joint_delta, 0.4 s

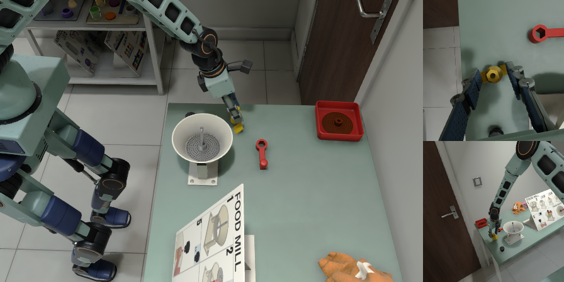R joints 0 42 21 108 -47 17 39, 573 161 67, 32 10 -94, 30 -95 0, 46. Torso joints 382. Camera 614 -530 888, -9 57 -82, 99 14 -2

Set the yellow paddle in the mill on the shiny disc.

R478515472499489477517500
